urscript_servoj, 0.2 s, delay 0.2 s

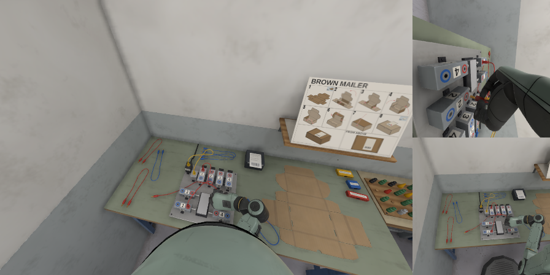R joints 35 -10 112 59 -101 -143, 456 -17 90, 72 19 -66, -26 97 0, 0, tips 23 41 129, 24 67 131, 8 54 76, -14 52 68. Torso joints 771. Base. Head 7 46. Camera 110 9 893, 69 8 -72, 11 -99 0
servoj([0.6084, -0.1694, 1.9634, 1.0375, -1.7616, -2.5007])
rq_move(255)
set_thumb([0.023, 0.041, 0.129])
set_index([0.024, 0.067, 0.131])
set_middle([0.008, 0.054, 0.076])
set_ring([-0.014, 0.052, 0.068])
set_torso([0.771])
set_base([0.000, 0.000, 0.0000])
set_head([0.1151, 0.8014])

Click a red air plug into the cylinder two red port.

servoj([0.6193, -0.1301, 1.8669, 1.1022, -1.7686, -2.4865])
set_thumb([0.023, 0.045, 0.127])
set_index([0.025, 0.063, 0.129])
set_middle([0.008, 0.054, 0.078])
set_ring([-0.014, 0.051, 0.068])
